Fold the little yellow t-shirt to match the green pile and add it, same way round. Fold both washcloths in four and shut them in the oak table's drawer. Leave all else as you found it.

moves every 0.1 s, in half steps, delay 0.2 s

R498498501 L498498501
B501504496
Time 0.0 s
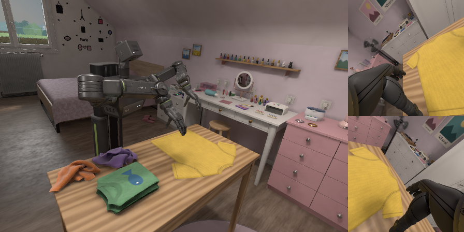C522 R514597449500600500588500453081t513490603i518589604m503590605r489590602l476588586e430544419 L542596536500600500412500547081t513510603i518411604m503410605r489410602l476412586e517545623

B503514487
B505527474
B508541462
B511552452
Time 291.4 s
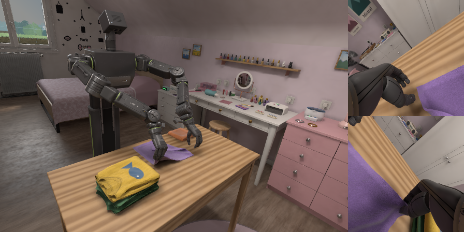C522 R497631438487598488566500425000t510529605i514542605m503542608r489539602l476540592e419553463 L541629470497600498419499559026t513480604i518441605m503442605r489441602l477439592e514549552

L496534485504476501500
L495532489504478501500
L497528495504484499500
L496524499502490499500
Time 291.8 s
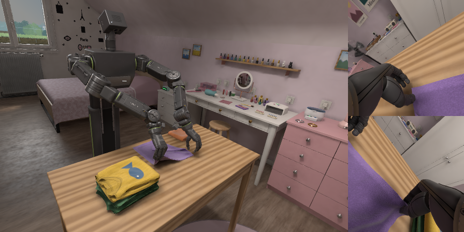C522 R497631438487598488566500425000t510529605i514542605m503542608r489539602l476540592e419553463 L541635467497600500412497547026t513480604i518441605m503442605r489441602l477439592e508555545

L499518502
L497514503
L499512502
L497510503
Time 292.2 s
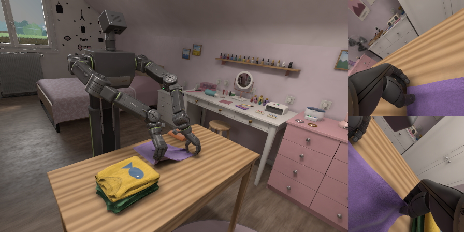C522 R497631438487598488566500425000t510529605i514542605m503542608r489539602l476540592e419553463 L540639466497600501409496540026t513480604i518441605m503442605r489441602l477439592e504559541

hold
hold
hold
L495502503t500498500i500503500m500503500r500502500l500503500
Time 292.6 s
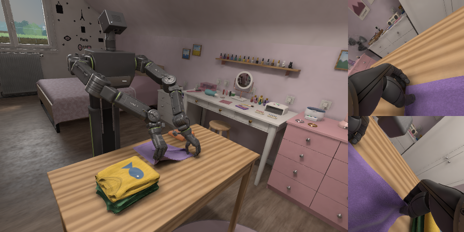C522 R497631438487598488566500425000t510529605i514542605m503542608r489539602l476540592e419553463 L541641466497600501408496540026t513480604i518441605m503442605r489441602l477439592e502560540

L491502505499500498500t500496500i500506500m500505500r500504500l500505500
L488502508r500504500
L488502508499500496500t500496500i500506500m500505500r500504500l500505500
L488502508t500497500i500506500m500505500r500504500l500506500
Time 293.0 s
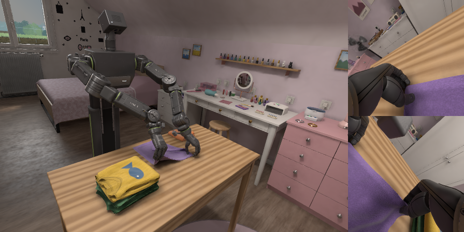C522 R497631438487598488566500425000t510529605i514542605m503542608r489539602l476540592e419553463 L540641466497600501408497540020t513478604i518445606m503445605r489443602l477442592e503560540

L489502507499500496500t500498501i500506500m500505500r500504500l500506500
L489502507t500498501i500506500m500505500r500504500l500506500
Lt500498501i500507500m500505500r500504500l500506500
L493502506499500498500t500497500i500507499m500506499r500504500l500506500
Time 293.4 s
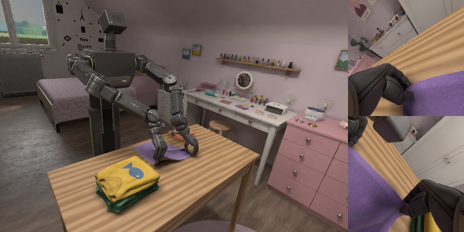C522 R497631438487598488566500425000t510529605i514542605m503542608r489539602l476540592e419553463 L539641467499600500408499540009t512472604i518451606m503450605r489448602l476449592e504559541

L493502504t500496500i500509498m500506499r500504500l501506500
L495504503499500498500t500495500i500509497m500506499r500505500l501506500
Lt500495500i500506498m500506500r500505500l501505500
Lt501495500i499503499m501506500r500505500
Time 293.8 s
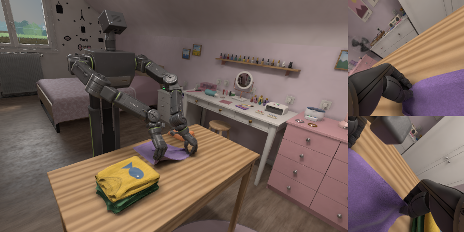C522 R497631438487598488566500425000t510529605i514542605m503542608r489539602l476540592e419553463 L538640467500600500408500540002t512470605i518455606m503455606r489452602l477456592e504559542

Lt501494499i498504499m501502499r500507500
Lt502487496i498509497m501504497
Lt502480493i498513495m501506496
Lt503479492i499513495
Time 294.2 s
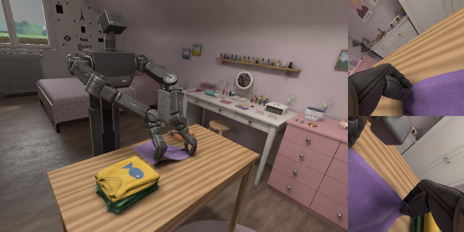C522 R497631438487598488566500425000t510529605i514542605m503542608r489539602l476540592e419553463 L538640467500600500408500540000t512469606i518456606m503457607r489459602l477460592e504559542

hold
L497504503m500506497
hold
hold
hold
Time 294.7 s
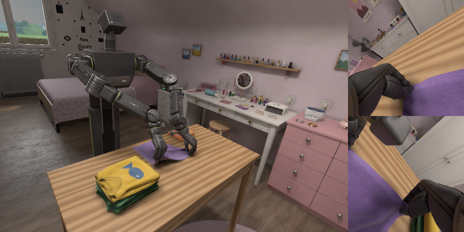C522 R497631438487598488566500425000t510529605i514542605m503542608r489539602l476540592e419553463 L538640467500600500408500540000t511463604i519462604m504459605r489462602l477460592e504559542

L495496505498504501500
L494488508496506501500
L493478512495510503500
L493468514493512504500e530468527
L492460515491514505500t503487494
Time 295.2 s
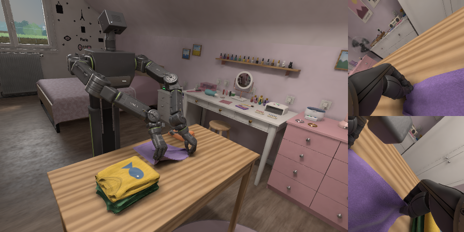C522 R497631438487598488566500425000t510529605i514542605m503542608r489539602l476540592e419553463 L538640467500600499409500541000t511461603i519462604m504459605r489462602l477460592e506558543

L491458513491514505500
L491462513493512504500
L492468510495510503500
L494476508
